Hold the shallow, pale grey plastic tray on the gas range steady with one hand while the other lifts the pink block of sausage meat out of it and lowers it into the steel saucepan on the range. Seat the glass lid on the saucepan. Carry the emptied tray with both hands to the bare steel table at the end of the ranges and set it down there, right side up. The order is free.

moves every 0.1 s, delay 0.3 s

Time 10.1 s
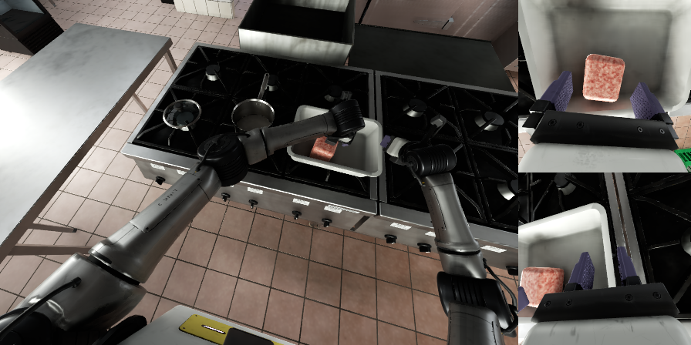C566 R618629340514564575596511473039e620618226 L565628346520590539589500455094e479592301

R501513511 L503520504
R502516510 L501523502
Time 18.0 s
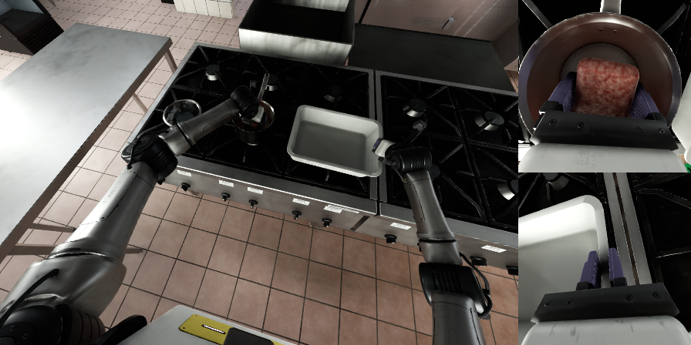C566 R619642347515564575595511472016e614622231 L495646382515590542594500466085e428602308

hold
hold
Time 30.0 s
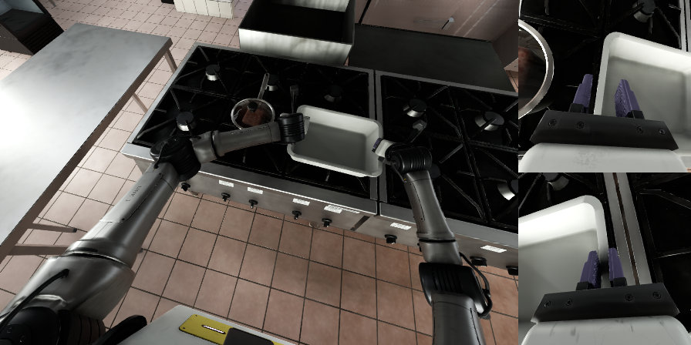C566 R619642348515564575595511472016e614622231 L535629365525564573596493473038e445602308

L503508507500500500496
L505514510
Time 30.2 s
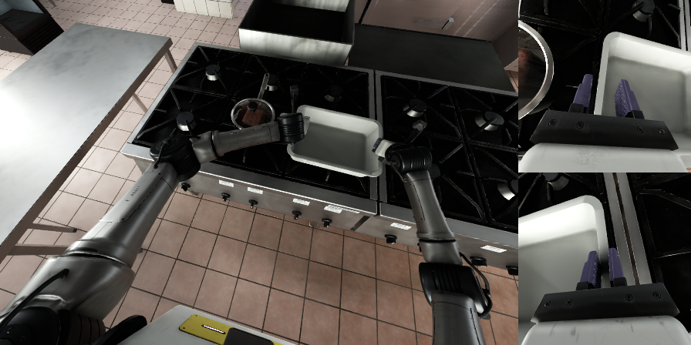C566 R619642348515564575595511472016e614622231 L535629365526564572596493472038e445602308

L506519511e510499499
L504523510e508496500
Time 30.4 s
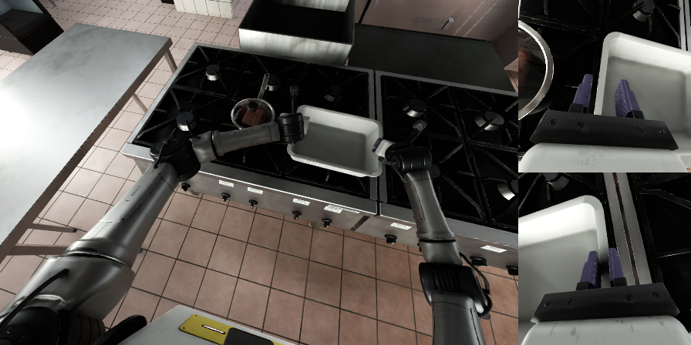C566 R619642348515564575595511472016e614622231 L535629365526564572596493472038e445603308

L503521508500500500496e507499499
L502517505499500500496
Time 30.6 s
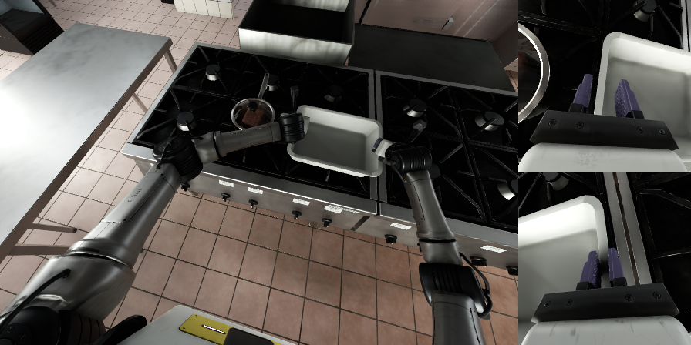C566 R619642348515564575595511472016e614622231 L536632367526564572596493472038e447603307

L501511502500500500496
L500505501500500500496
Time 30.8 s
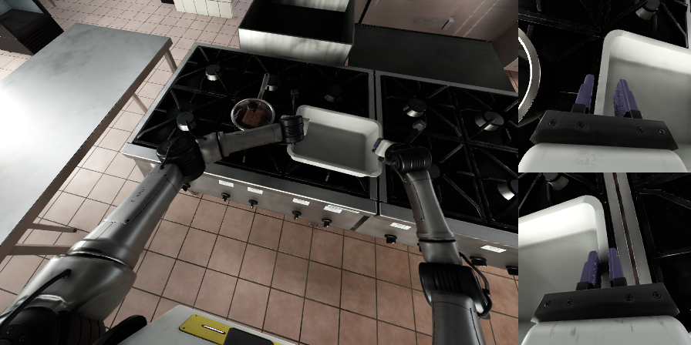C566 R619642348515564575595511472016e614622231 L537637370526564572596493472034e449602307

L500502500500500500496
L500500501500500500496
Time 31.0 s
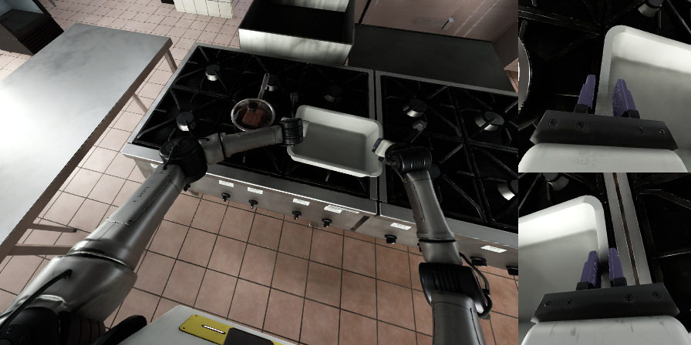C566 R619642347515564575595511472016e614622231 L538640371526564572596493472030e451603307

L500500500500500500496
L500500500500500500496
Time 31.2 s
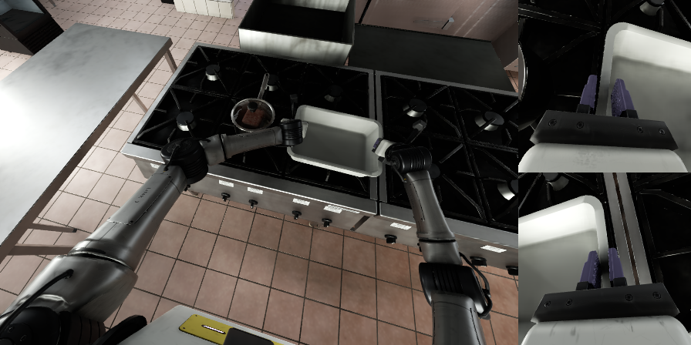C566 R619642347515564575595511472016e614622231 L538642371526564572596493472026e451604307

L500500500500500500496
L500500500500500500496
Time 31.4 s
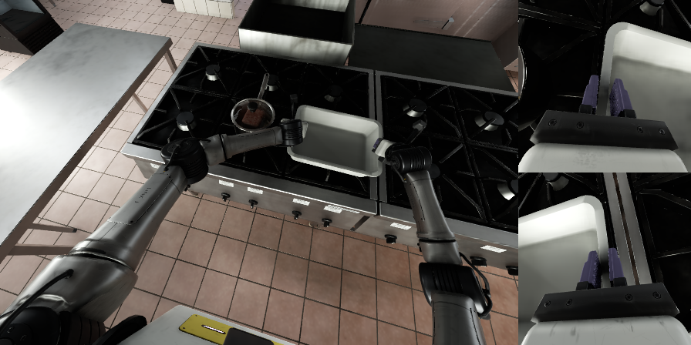C566 R619642348515564575595511472016e614622231 L538642371526564572596493472022e451604307

L500500500500500500496
R500499500500500500496 L500499500
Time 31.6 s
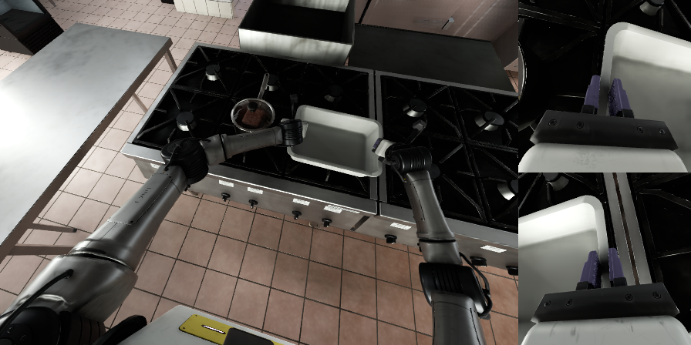C566 R619642348515564575595511472016e614622231 L538642371526564572596493472018e451604307

R500496500 L500496500
R500492500 L500491500
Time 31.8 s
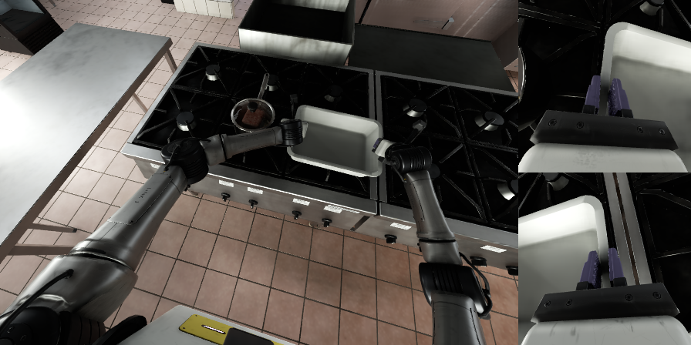C566 R619642348515564575595511472016e614622231 L538642371526564572596493472016e451604307

R500483500 L499483501
R498475500 L498475500
R496466500 L495467499
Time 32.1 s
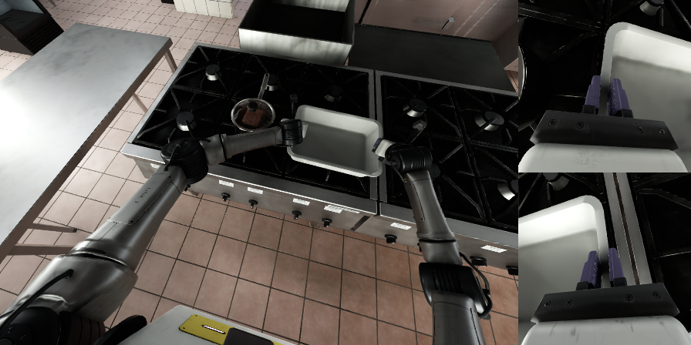C566 R619642347515564575595511472016e615622231 L538642371526564572596493472016e451604307

R494461499 L493461499
R491458498 L491459498
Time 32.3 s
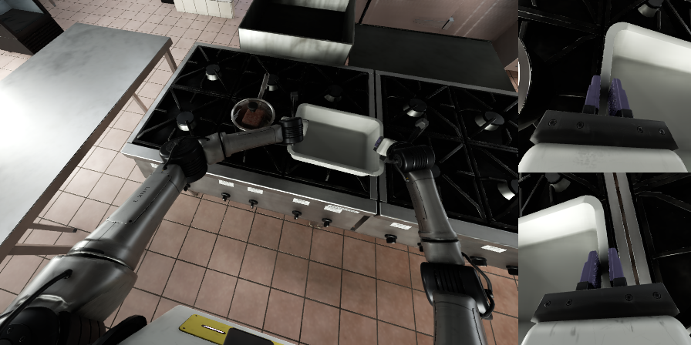C566 R619640347515564575595511472016e615621232 L538640371526564572596493472016e450602307

R488460497 L488460497
R483464496500500499500 L483464495
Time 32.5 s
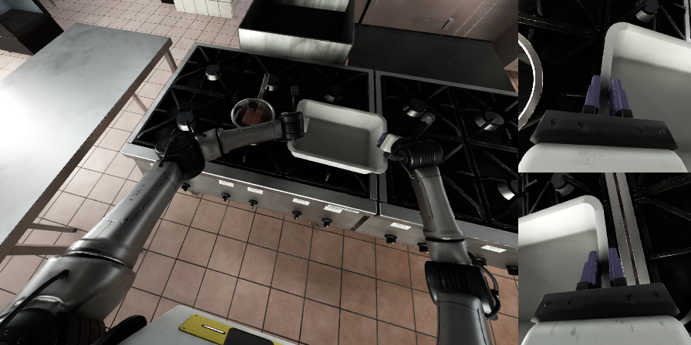C566 R618632347515564575595511472016e616619232 L537632371526564572596493472016e448600309

R479468495 L478468494
R475473494 L474473493e473486504
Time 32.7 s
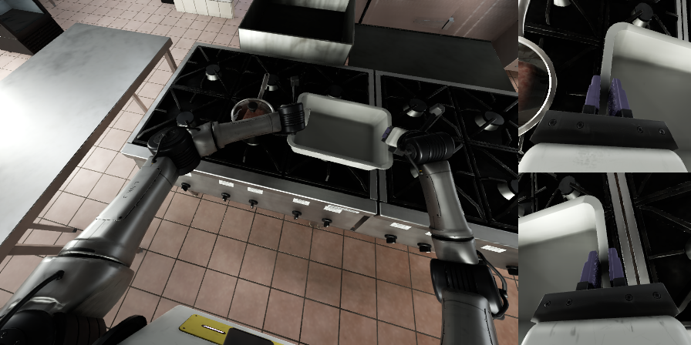C566 R616623347515564575595511472016e618616234 L535623370526564572596493472016e446596310

R473476494 L472476492e471487503
R471477494500499500500 L471477492500499500500e471490501
